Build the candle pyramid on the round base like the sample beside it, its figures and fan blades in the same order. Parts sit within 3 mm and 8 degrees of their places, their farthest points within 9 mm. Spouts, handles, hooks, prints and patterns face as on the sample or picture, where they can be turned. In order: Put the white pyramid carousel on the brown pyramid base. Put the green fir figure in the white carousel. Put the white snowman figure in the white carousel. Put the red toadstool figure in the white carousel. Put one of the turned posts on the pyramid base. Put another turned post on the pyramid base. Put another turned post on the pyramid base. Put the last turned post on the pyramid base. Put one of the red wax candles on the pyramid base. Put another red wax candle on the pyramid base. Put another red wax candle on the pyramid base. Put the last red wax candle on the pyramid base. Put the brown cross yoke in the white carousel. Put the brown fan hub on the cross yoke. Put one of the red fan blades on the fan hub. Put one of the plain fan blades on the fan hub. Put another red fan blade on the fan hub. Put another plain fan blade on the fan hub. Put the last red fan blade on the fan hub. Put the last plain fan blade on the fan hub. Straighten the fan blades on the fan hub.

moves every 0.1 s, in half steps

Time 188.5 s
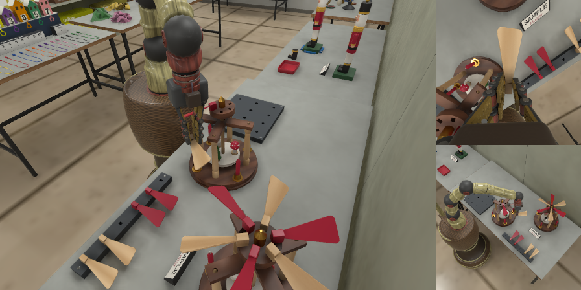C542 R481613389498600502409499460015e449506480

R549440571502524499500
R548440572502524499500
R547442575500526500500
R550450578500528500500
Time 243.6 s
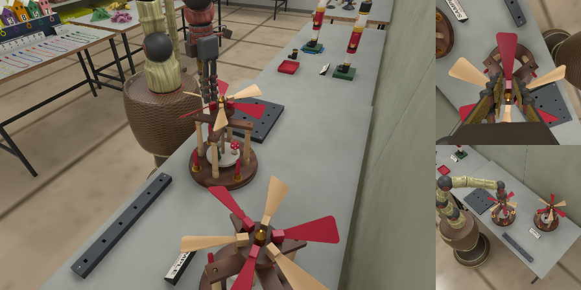C542 R490602424504600496444505583023e440496513

hold
R498496504
hold
hold
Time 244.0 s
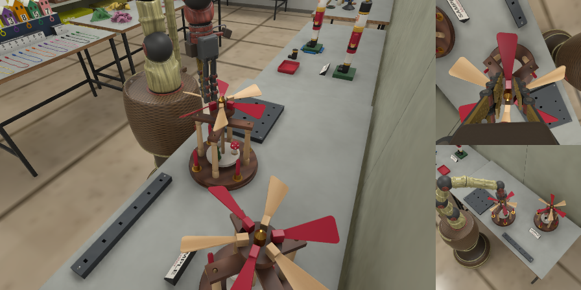C542 R489602424504600496444506583023e440496513

R500506500502496499500
R500512500502492499500
R499516498502490499500
R497516500502490499500
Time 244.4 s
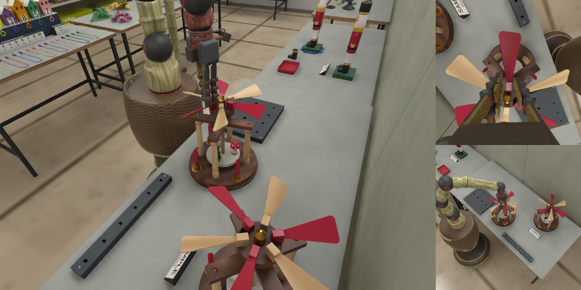C542 R490605423505600497439505579023e440496511

R497514500
R498512501
R498512504500500500500
R498510504
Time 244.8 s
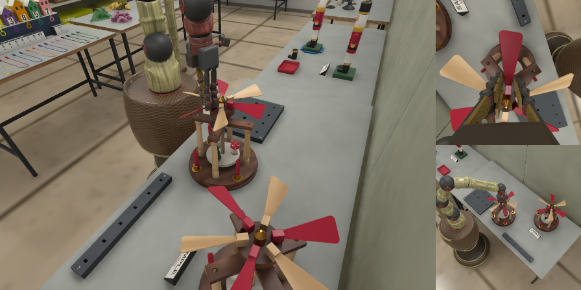C542 R489608423505600498438505578023e441497510

R500504503
hold
R498498501
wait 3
R498496504
hold
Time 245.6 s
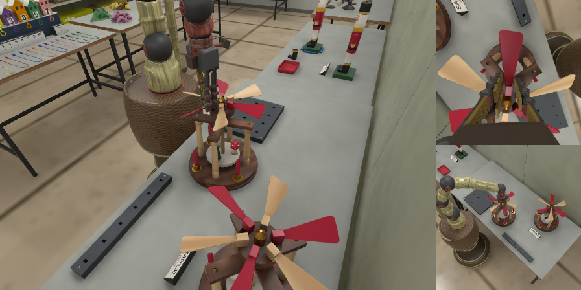C542 R490609423505600498438505578023e441497509

R498496504
hold
hold
R500496503500500500477
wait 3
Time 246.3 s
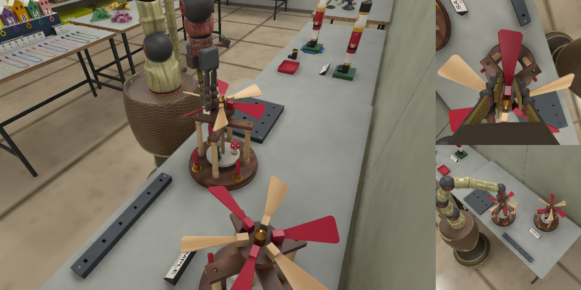C542 R490609424505600498438505578023e441497510

hold
hold
hold
hold
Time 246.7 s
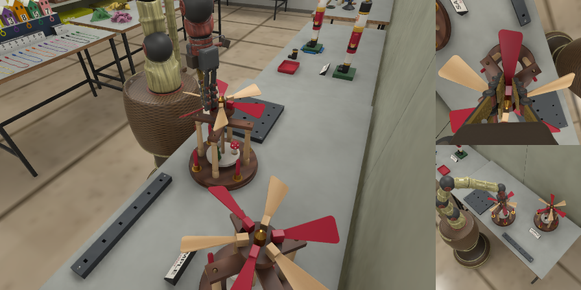C542 R490609424505600498438505578015e441497510

hold
hold
hold
hold
